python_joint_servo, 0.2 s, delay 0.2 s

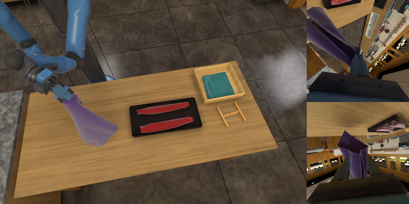R joints -23 -20 108 46 -19 -48, 459 5 184, 77 59 -26, -61 79 0, 50. L joints -32 39 107 -65 -108 -35, 608 113 515, 59 64 -48, 6 56 82, 2. Torso joints 799. Base. Camera 991 387 1121, -44 7 -90, 20 98 -2
right.servo_j([-0.409, -0.350, 1.887, 0.804, -0.329, -0.841])
right.gripper.move(0.050)
left.servo_j([-0.556, 0.675, 1.866, -1.127, -1.884, -0.606])
left.gripper.move(0.002)
torso.move(0.799)
base.move(0.000, 0.000, 0.000)

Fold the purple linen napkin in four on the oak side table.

right.servo_j([-0.414, -0.349, 1.883, 0.803, -0.320, -0.840])
left.servo_j([-0.558, 0.674, 1.866, -1.130, -1.882, -0.604])
